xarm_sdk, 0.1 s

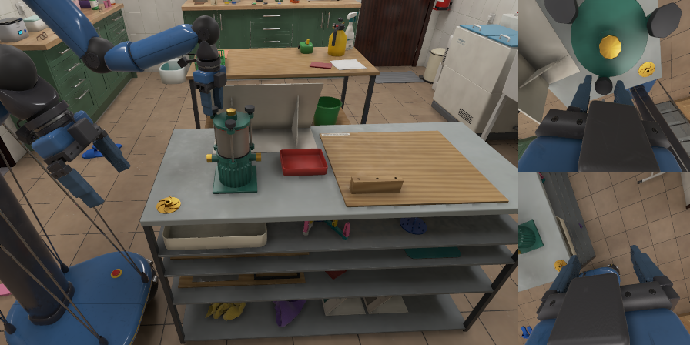R 448 -261 328, 43 -5 -90, -11 -99 0, 94. L 584 191 262, -1 0 -100, -53 -85 1, 43. Base. Camera 729 -718 682, -1 80 -59, 100 0 -1
right.set_servo_cartesian([448.2, -260.6, 327.6, -179.8, -25.8, -6.6])
right.set_gripper_position(850)
left.set_servo_cartesian([583.9, 191.0, 262.2, 179.6, 0.2, -31.7])
left.set_gripper_position(393)
base.move(0.0, 0.0, 0.0)

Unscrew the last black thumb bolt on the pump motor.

right.set_servo_cartesian([448.1, -260.4, 327.7, -179.8, -25.8, -6.6])
left.set_servo_cartesian([583.8, 191.3, 262.5, 179.6, 0.2, -59.0])
